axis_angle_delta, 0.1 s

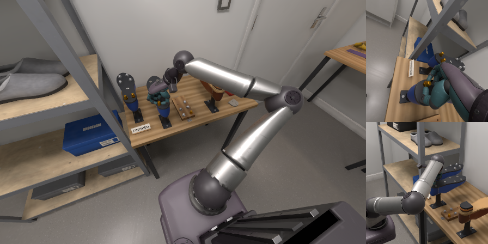R 474 39 167, 0 0 -100, 49 87 0, 7, tips 18 30 107, 18 62 109, 6 43 74, -10 40 66, -21 39 60. Base. Camera 10 122 627, 56 -25 -79, -40 -91 0

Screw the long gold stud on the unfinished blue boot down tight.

position: 0.0 -0.1 -0.1; rotation: 0.01 0.12 -0.99 0.5; gripper: 0.0; thumb: 0.0 0.5 -0.4; index: 0.2 -0.8 -0.5; middle: 0.0 0.0 -0.3; ring: 0.0 0.0 -0.3; little: 0.1 0.0 -0.3
base: 0.0 0.0 0.0
